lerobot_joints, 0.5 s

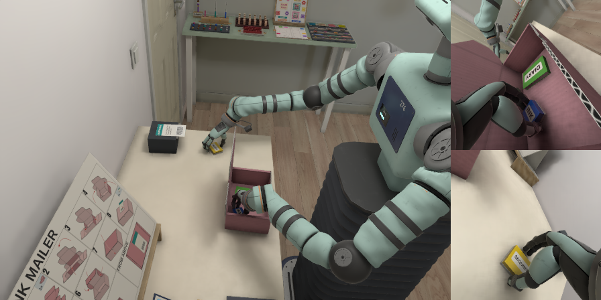R joints 28 31 -18 66 64 -55 -16, 561 -296 18, 9 -8 -99, 84 54 3, 52, tips 13 7 104, 17 73 105, 3 72 106. L joints 39 31 -59 87 58 -47 -6, 457 36 23, 22 3 -97, -32 94 -5, 35, tips 12 -13 105, 18 -61 106, 3 -60 106. Torso joints 340. Base. Camera 521 780 907, 0 -77 -64, -100 -5 6
{"right_j1.pos": 28.1, "right_j2.pos": 31.3, "right_j3.pos": -17.6, "right_j4.pos": 66.4, "right_j5.pos": 63.9, "right_j6.pos": -55.2, "right_j7.pos": -16.1, "right_grip.pos": 65, "right_thumb_x.pos": 13.0, "right_thumb_y.pos": 7.4, "right_thumb_z.pos": 104.4, "right_index_x.pos": 17.3, "right_index_y.pos": 72.7, "right_index_z.pos": 105.5, "right_middle_x.pos": 3.3, "right_middle_y.pos": 72.2, "right_middle_z.pos": 105.6, "left_j1.pos": 38.6, "left_j2.pos": 30.7, "left_j3.pos": -59.5, "left_j4.pos": 87.3, "left_j5.pos": 58.2, "left_j6.pos": -46.6, "left_j7.pos": -5.9, "left_grip.pos": 44, "left_thumb_x.pos": 12.5, "left_thumb_y.pos": -12.9, "left_thumb_z.pos": 104.7, "left_index_x.pos": 17.5, "left_index_y.pos": -60.8, "left_index_z.pos": 105.6, "left_middle_x.pos": 3.0, "left_middle_y.pos": -60.4, "left_middle_z.pos": 105.6, "t1.pos": 340.5, "forward.pos": 0.0, "left.pos": 0.0, "turn_left.pos": 0.0}

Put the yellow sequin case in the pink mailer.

{"right_j1.pos": 28.2, "right_j2.pos": 31.0, "right_j3.pos": -17.7, "right_j4.pos": 65.7, "right_j5.pos": 63.8, "right_j6.pos": -54.6, "right_j7.pos": -16.7, "right_grip.pos": 46, "right_thumb_x.pos": 13.1, "right_thumb_y.pos": 15.0, "right_thumb_z.pos": 104.4, "right_index_x.pos": 17.3, "right_index_y.pos": 64.2, "right_index_z.pos": 105.5, "right_middle_x.pos": 3.4, "right_middle_y.pos": 62.3, "right_middle_z.pos": 105.6, "left_j1.pos": 43.1, "left_j2.pos": 36.7, "left_j3.pos": -58.0, "left_j4.pos": 97.4, "left_j5.pos": 66.2, "left_j6.pos": -55.2, "left_j7.pos": -1.5, "left_grip.pos": 58, "left_thumb_x.pos": 12.4, "left_thumb_y.pos": -8.9, "left_thumb_z.pos": 104.7, "left_index_x.pos": 17.5, "left_index_y.pos": -68.4, "left_index_z.pos": 105.5, "left_middle_x.pos": 3.0, "left_middle_y.pos": -68.9, "left_middle_z.pos": 105.5, "t1.pos": 340.5, "forward.pos": 0.1, "left.pos": 0.0, "turn_left.pos": 0.0}
